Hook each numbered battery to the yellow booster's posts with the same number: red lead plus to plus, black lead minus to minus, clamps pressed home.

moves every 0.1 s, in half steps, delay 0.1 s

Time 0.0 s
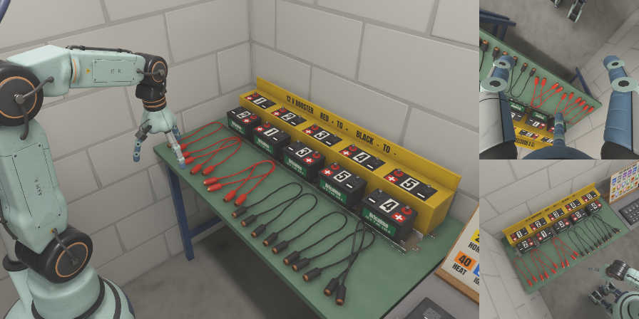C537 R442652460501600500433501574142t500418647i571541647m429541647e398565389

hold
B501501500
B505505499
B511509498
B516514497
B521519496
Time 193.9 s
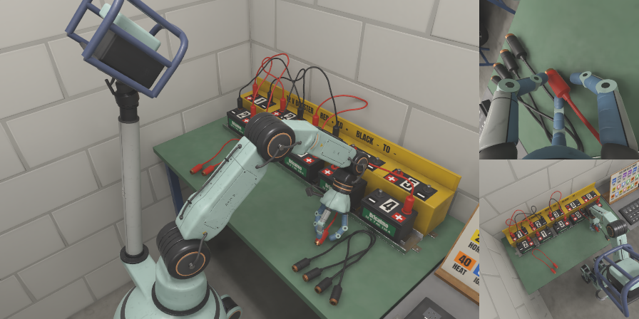C537 R558731448465584459555554564034t500475647i521513647m478512647e514631443

R500502500t500504500i490494500m511494500
R500504500t500503498i495497497m505497497
Rt500506497i493496495m508496495
R500504500t500508496i492496494m508496494
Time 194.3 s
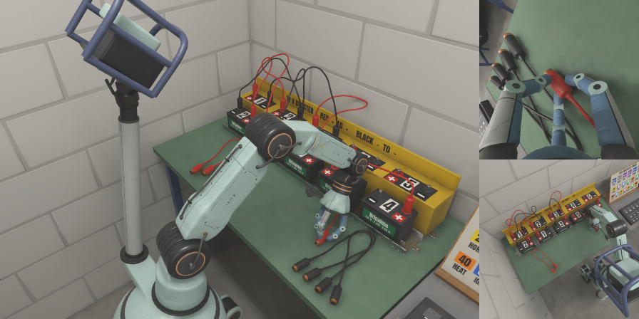C537 R558732448465584459555554564025t500478647i517509647m482510647e514631443

R500504500t500508496i491496495m509496495
Rt500509496m510495495
Ri490495495m511494495
Rt500510496i489494494m512494494
Rt500511496i488494494m513493494
Rt500512495i487493493m514493493
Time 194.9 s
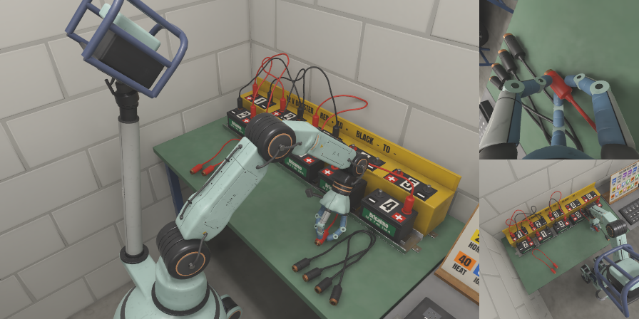C537 R558732448464584459555554564024t500479646i516509646m482509646e514631443

Rt500513495i486493492m515492492
R502492502502500498500t500513494i485492491m516491491
R505474507507498495500
R513450495515496487500t500513494i483491491m518491490
R523428474526492478500t500512494i482491490m519490489
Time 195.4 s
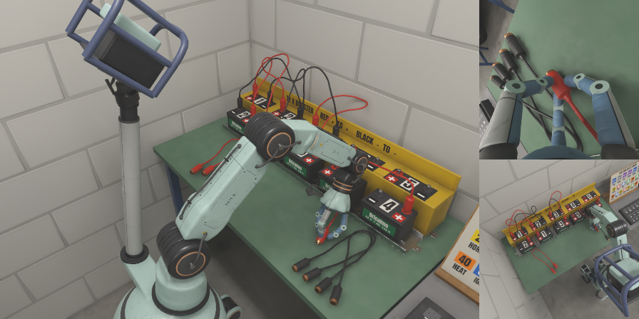C537 R559728449467586462556550566022t500482645i516508645m482509645e510627440

R537420449535486473500t500513494i481491489m520490489
R551426429539480474500t500514493i480490488m521490488
R553424431541478474500i479490487m522489487
R541410446541478474500t500515493i478489487m523488486
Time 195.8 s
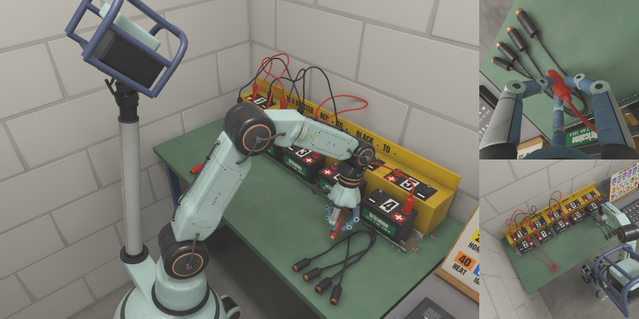C537 R568712437488598484553520582021t500482645i516508645m482509645e497613427

R528396464541478474500t500516492i477489486m524488485
R520384476542480476500i476488485m525487485
R515380489546480478500t500516491i475488484m526487483
R509384509546480480500
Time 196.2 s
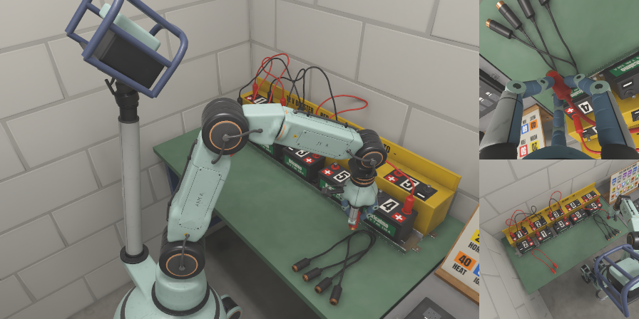C537 R575688430507598516540482590021t500483644i516508645m483509645e484607420

R502402542542482484500
R494426580537486488500
R496450608529490491500
R500476621520492496500
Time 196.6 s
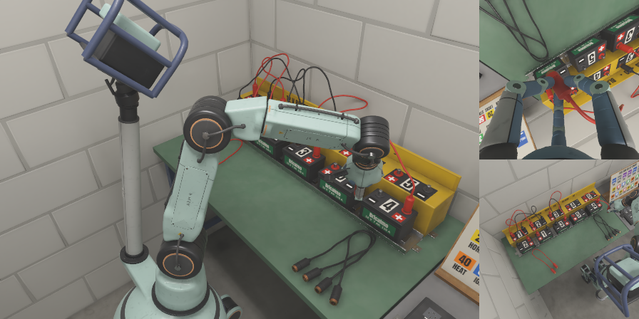C537 R575668443515588545525452584020t500483644i516509645m483509645e479605420

R514496626516494498500
R526510625512496497500
R532514626508498499500
R536514626504498500500
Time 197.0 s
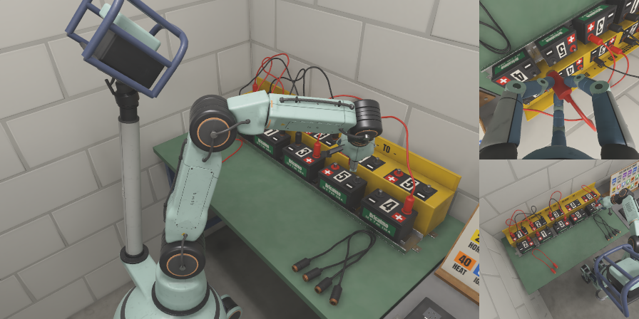C537 R579667471515582555521443580020t500483644i516509645m483509645e485608424

R540514626t500516492i475489484m527488483
R544512625
R544512623
R544516623
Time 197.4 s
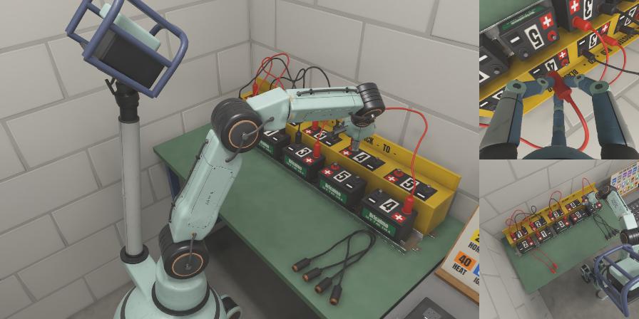C537 R590669501514582555520443579020t500483644i516509645m483509645e500617433

R536538610
R524570587
R515580558
R507566531
